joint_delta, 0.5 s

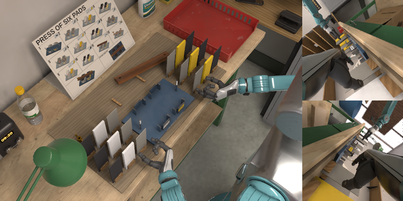R joints -2 52 -24 129 11 -10 -54, 458 -184 986, 99 2 -15, -2 100 1, 39, tips 15 10 125, 15 84 126, 6 44 75. L joints -8 37 -13 128 49 -19 -103, 462 180 980, 99 0 -14, 0 100 0, 39, tips 15 -10 124, 15 -84 126, 6 -43 74. Torso joints 338. Base. Camera 114 597 2107, 35 -43 -83, -79 -62 0

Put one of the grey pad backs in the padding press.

R502485501488515497464500t500500500i500500500m501500500 L500500501501500499501499t500500500i500500500m500500500 B500500500
